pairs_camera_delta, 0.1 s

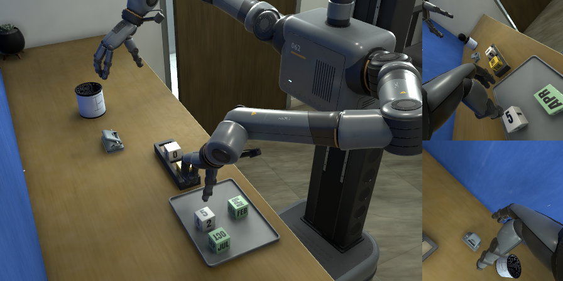R -264 -212 1306, 1 82 58, -82 34 -46, 96, tips 17 -13 122, 29 106 123, 6 107 125, -18 107 121. L -33 118 1127, -15 86 50, 50 50 -71, 58, tips 16 -9 123, 27 -84 125, 6 -84 124, -13 -40 66. Base. Camera 836, -1 -82 -57

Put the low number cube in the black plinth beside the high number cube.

R: position x=-1 y=+0 z=+0 | L: position x=+11 y=+37 z=-17 rotation rx=+4.2 ry=+3.1 rz=-6.5 grip=+1 thumb thumb_x=+0 thumb_y=+1 thumb_z=+0 index index_x=+0 index_y=+0 index_z=+0 middle middle_x=+0 middle_y=+0 middle_z=+0 ring ring_x=+0 ring_y=+0 ring_z=+0 | base forward=+0 left=+0 turn_left=+0.0
